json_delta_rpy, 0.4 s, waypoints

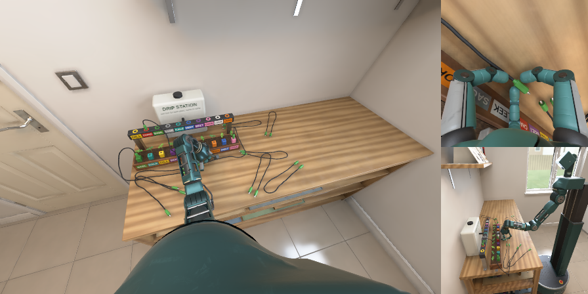R 573 -30 2, 0 0 -100, -38 92 0, 24, tips 0 -20 136, 17 10 137, -18 10 136. Base. Camera 105 -19 708, 62 -15 -77, -24 -97 0

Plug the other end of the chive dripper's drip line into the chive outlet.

{"arm": {"position": {"x": -0.5, "y": 0.5, "z": -6.1}, "rotation": {"roll": 0.0, "pitch": -0.1, "yaw": 0.0}, "thumb": {"thumb_x": 0.0, "thumb_y": 0.2, "thumb_z": 0.7}, "index": {"index_x": 0.1, "index_y": 0.3, "index_z": 0.2}, "middle": {"middle_x": -0.1, "middle_y": 0.3, "middle_z": 0.2}}, "base": {"forward": -0.1, "left": 0.0, "turn_left": 0.0}}
